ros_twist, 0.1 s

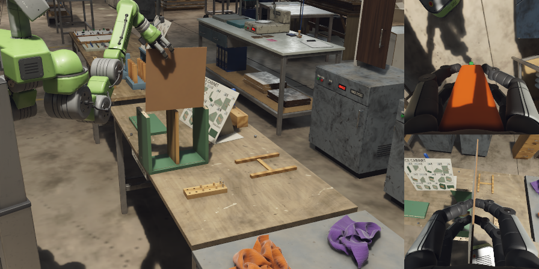R 658 102 556, 63 -14 -76, -17 -98 5, 0, tips 18 -2 143, 18 11 144, -18 7 145, -18 -5 145. L 10 732 298, 0 0 -100, -82 58 0, 35, tips 19 24 145, 18 -26 146, -18 -25 146, -18 26 146. Base. Camera -435 -1496 988, 58 72 -39, 78 -63 0

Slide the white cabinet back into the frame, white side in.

right_twist: {linear: {x: 0.003, y: 0.005, z: -0.027}, angular: {x: 0.00, y: 0.00, z: 0.00}}
right_gripper: {position: 0.000}
right_thumb: {thumb_x: 0.000, thumb_y: 0.000, thumb_z: 0.000}
right_index: {index_x: 0.000, index_y: 0.000, index_z: 0.000}
right_middle: {middle_x: 0.000, middle_y: 0.000, middle_z: 0.000}
right_ring: {ring_x: 0.000, ring_y: 0.000, ring_z: 0.000}
left_twist: {linear: {x: 0.000, y: 0.000, z: 0.000}, angular: {x: 0.00, y: 0.00, z: 0.00}}
left_gripper: {position: 0.020}
left_thumb: {thumb_x: 0.000, thumb_y: 0.000, thumb_z: 0.000}
left_index: {index_x: 0.000, index_y: 0.000, index_z: 0.000}
left_middle: {middle_x: 0.000, middle_y: 0.000, middle_z: 0.000}
left_ring: {ring_x: 0.000, ring_y: 0.000, ring_z: 0.000}
cmd_vel: {linear: {x: 0.000, y: 0.000}, angular: {z: 0.00}}
